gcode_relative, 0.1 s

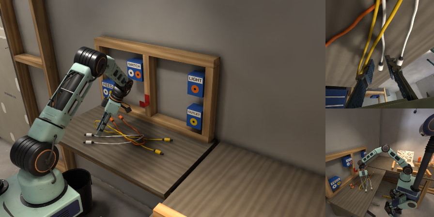R 460 279 39, -39 31 -87, -62 -78 1, 35. Camera -233 -777 776, 66 60 -45, 66 -75 -1

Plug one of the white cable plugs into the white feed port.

G91 G1 X-7.5 Y2.2 Z3.8
